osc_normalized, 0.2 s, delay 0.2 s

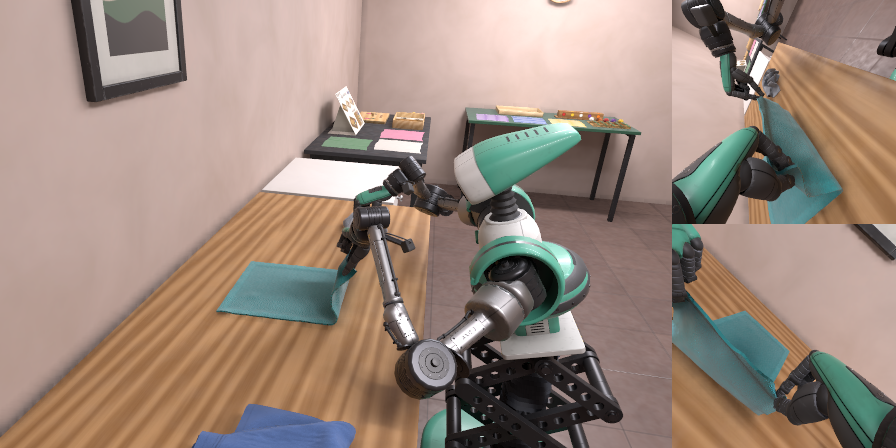R 480 -122 968, 16 3 -99, 97 20 16, 0, tips 14 38 125, 17 51 126, 7 45 63, -10 43 56, -22 41 51. L 476 121 957, 40 0 -92, 0 100 0, 0, tips 14 -36 125, 24 -50 126, 9 -52 127, -10 -43 56, -22 -42 51. Base. Camera 298 1209 1540, 18 -90 -39, -98 -21 3

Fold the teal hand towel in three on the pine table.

[0.080, 0.001, -0.050, -0.010, 0.057, 0.004, 1.00, 0.000, 0.000, 0.000, 0.000, 0.000, 0.000, 0.000, 0.000, 0.000, 0.000, 0.000, 0.000, 0.000, 0.000, 0.000, 0.068, 0.003, -0.044, -0.007, 0.092, -0.015, 1.00, 0.000, 0.000, 0.000, 0.000, 0.000, 0.000, 0.000, 0.000, 0.000, 0.000, 0.000, 0.000, 0.000, 0.000, 0.000, 0.000, 0.000, 0.000]
